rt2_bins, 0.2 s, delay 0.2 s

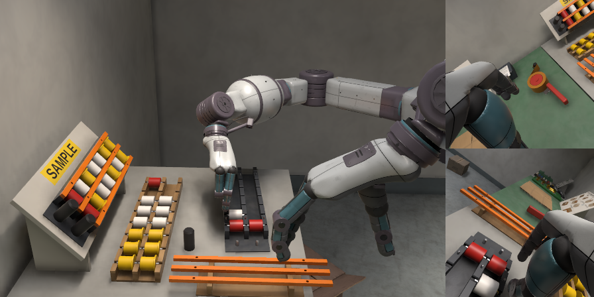R 692 -114 90, -1 18 -98, -9 98 18, 19, tips 21 30 153, 22 87 155, 9 54 89. L 519 397 335, 0 0 -100, -100 0 0, 119, tips 22 14 152, 30 -130 154, 6 -130 154. Base. Camera 655 929 726, 4 -91 -42, -100 -4 0

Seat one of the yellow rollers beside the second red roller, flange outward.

0 151 156 128 113 126 127 213 128 128 128 128 128 128 128 128 128 128 128 128 128 128 128 0 128 128 128 128 128 128 128 128 128 128 128 128
